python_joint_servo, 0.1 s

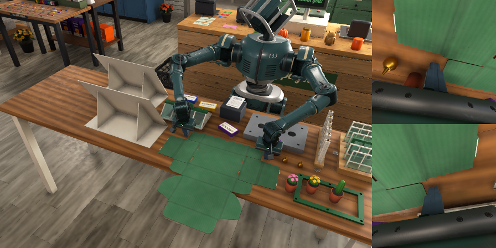R joints 92 35 -110 67 -73 86 29, 516 -255 14, -26 1 -96, 1 -100 -1, 0. L joints 93 24 -111 67 -70 84 40, 516 164 14, -26 0 -97, 1 -100 0, 0. Torso joints 359. Base. Camera 1542 201 960, -72 -32 -62, -41 91 0
right.servo_j([1.602, 0.603, -1.914, 1.176, -1.273, 1.509, 0.512])
right.gripper.move(0.000)
left.servo_j([1.615, 0.416, -1.939, 1.167, -1.219, 1.470, 0.690])
left.gripper.move(0.000)
torso.move(0.359)
base.move(0.000, 0.000, 0.000)

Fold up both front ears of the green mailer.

right.servo_j([1.601, 0.582, -1.909, 1.189, -1.269, 1.505, 0.543])
left.servo_j([1.612, 0.377, -1.931, 1.154, -1.213, 1.471, 0.716])
torso.move(0.358)
